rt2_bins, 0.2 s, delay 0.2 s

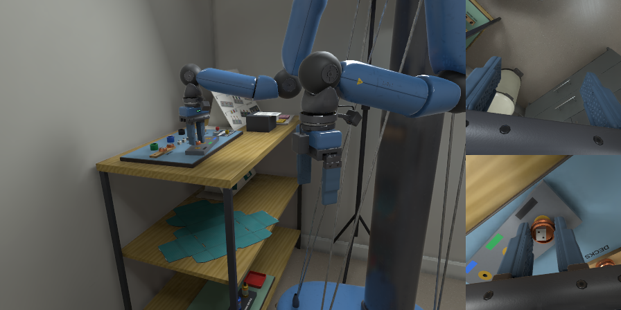R 457 -333 920, 0 0 -100, 87 49 0, 28. L 288 215 939, 0 0 -100, 0 100 0, 94. Base. Camera 578 749 1200, -21 -93 -30, -97 24 -5

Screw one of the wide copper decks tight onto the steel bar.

0 128 128 127 128 128 130 255 128 128 128 128 128 128 0 128 128 128
